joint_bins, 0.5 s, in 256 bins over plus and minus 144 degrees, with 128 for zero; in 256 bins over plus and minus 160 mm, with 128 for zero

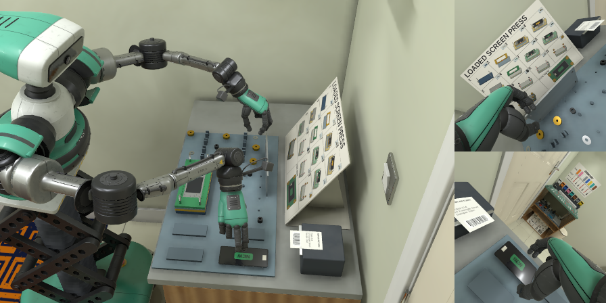R joints 104 21 -107 74 71 -100 130, 610 -168 81, 0 1 -100, 20 -98 -1, 65, tips 15 7 124, 24 87 125, 6 86 125, -10 40 66, -21 39 60. L joints 81 53 -65 95 62 -68 31, 631 224 142, 0 -1 -100, -99 17 0, 23, tips 15 -28 125, 24 -66 126, 6 -66 126, -10 -40 66, -22 -39 60. Torso joints 220. Base. Camera 680 -966 1080, -9 75 -66, 99 10 -2

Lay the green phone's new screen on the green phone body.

124 125 128 118 129 128 130 171 128 128 128 128 128 128 128 128 128 128 128 128 128 128 128 128 128 128 128 128 128 128 61 128 128 128 128 128 128 128 128 128 128 128 128 128 128 128 128 128 128 128
